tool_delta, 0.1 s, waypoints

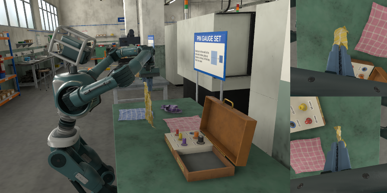R 14 295 1266, 1 100 0, -99 1 -17, 1. L -19 296 1503, 0 100 1, 99 0 15, 2. Base. Camera 634, -1 26 97, 100 5 0

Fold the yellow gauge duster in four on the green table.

R502500501499500501499 L499500500500500500498 B491543500
